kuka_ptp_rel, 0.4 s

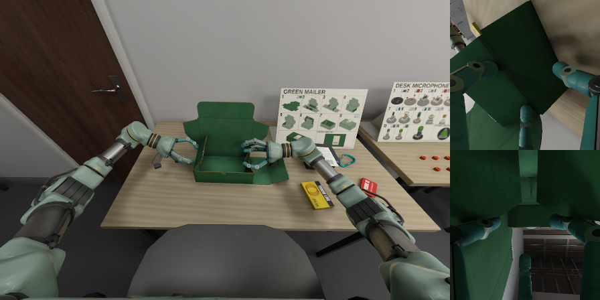R joints 42 34 -41 79 -78 74 25, 549 -80 904, 9 97 -21, -84 18 52, 70, tips 0 -43 145, 37 21 146, -37 21 145. L joints 53 39 -49 72 -92 91 76, 551 154 880, -4 -86 -52, 2 52 -86, 78, tips 0 48 147, 41 -24 146, -41 -21 146. Torso joints 339. Base. Head 1 45. Camera 103 3 1376, 70 1 -71, 1 -100 0

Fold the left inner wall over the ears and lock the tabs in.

R: PTP_REL {A1 0.05, A2 -0.05, A3 -0.04, A4 -0.07, A5 -0.03, A6 0.00, A7 0.02}
R: GRIP(80.3)
L: PTP_REL {A1 6.71, A2 -2.11, A3 -7.48, A4 6.08, A5 -11.25, A6 -0.36, A7 13.52}
L: GRIP(75.5)
L: SET_thumb({thumb_x 0.0, thumb_y -3.4, thumb_z -0.3})
L: SET_index({index_x -2.5, index_y 1.3, index_z -0.1})
L: SET_middle({middle_x 3.3, middle_y 0.2, middle_z 0.4})
SET_base({forward -0.2, left 0.0, turn_left -0.02})
